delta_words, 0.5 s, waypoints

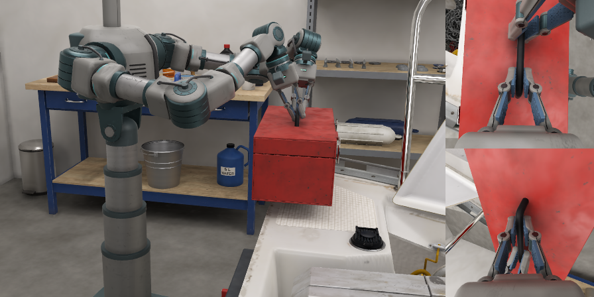R 205 312 1380, 39 92 -8, -91 39 15, 11. L 218 313 1454, -16 80 -58, -98 -7 17, 11. Base. Camera 1209, 0 29 96, 100 -1 0

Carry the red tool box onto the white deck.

R left 1 up 4 away 5 tipaway 0 close 11 L right 1 up 3 away 9 ccw 1 close 11 B508488482
